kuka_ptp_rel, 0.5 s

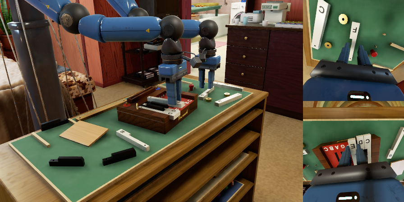R joints -18 47 43 -1 -88 -163, 670 -31 96, 4 0 -100, 1 -100 0, 20. L joints 4 39 51 0 -90 87, 654 257 55, 0 0 -100, -100 -1 0, 28. Torso joints 667. Base. Camera 1075 -720 423, -54 75 -38, 82 57 -5

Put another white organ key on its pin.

R: PTP_REL {A1 0.20, A2 -0.40, A3 -0.97, A4 0.00, A5 1.38, A6 -0.18}
R: GRIP(0.0)
L: PTP_REL {A1 -0.09, A2 1.02, A3 -5.33, A4 -0.01, A5 4.22, A6 0.10}
L: GRIP(0.3)
